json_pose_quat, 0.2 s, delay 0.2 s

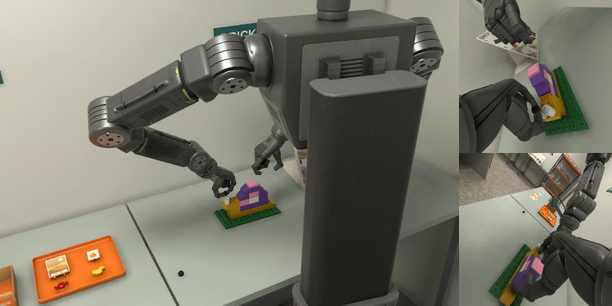R 322 41 152, 0 0 -100, -22 98 0, 28, tips 13 12 90, 13 67 91, 5 37 62, -8 34 55, -18 33 49. L 347 170 82, 3 -2 -100, -51 86 -3, 5, tips 14 -26 90, 15 -49 91, 5 -38 53, -9 -36 47, -18 -35 42. Base. Camera -761 405 817, 86 -20 -46, -24 -97 -3
{"right": {"position": [0.322, 0.041, 0.152], "rotation": [0.001, 0.109, -0.994, -0.001], "gripper": 0.028, "thumb": [0.013, 0.012, 0.090], "index": [0.013, 0.067, 0.091], "middle": [0.005, 0.037, 0.062], "ring": [-0.008, 0.034, 0.055], "little": [-0.018, 0.033, 0.049]}, "left": {"position": [0.347, 0.170, 0.082], "rotation": [0.011, -0.262, 0.965, -0.013], "gripper": 0.005, "thumb": [0.014, -0.026, 0.090], "index": [0.015, -0.049, 0.091], "middle": [0.005, -0.038, 0.053], "ring": [-0.009, -0.036, 0.047], "little": [-0.018, -0.035, 0.042]}, "base": [0.000, 0.000, 0.000]}

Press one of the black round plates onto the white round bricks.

{"right": {"thumb": [0.013, 0.011, 0.090]}, "left": {"position": [0.347, 0.170, 0.080], "thumb": [0.014, -0.025, 0.090], "index": [0.015, -0.050, 0.091], "ring": [-0.009, -0.035, 0.047]}}
